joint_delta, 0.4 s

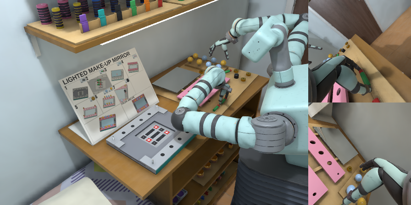R joints 77 131 -54 124 116 -58 47, 468 -426 135, 0 0 -100, 100 -8 0, 81, tips 13 -10 103, 18 89 104, 3 90 105. L joints 98 18 -63 104 101 -78 24, 365 -176 23, -1 0 -100, 20 98 0, 31, tips 12 -9 105, 12 -68 106, 5 -37 63. Torso joints 95. Base. Camera 147 934 754, 40 -73 -56, -89 -45 -5

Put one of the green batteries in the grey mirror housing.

L504501502500504499501484t501487499i501512499m500500496
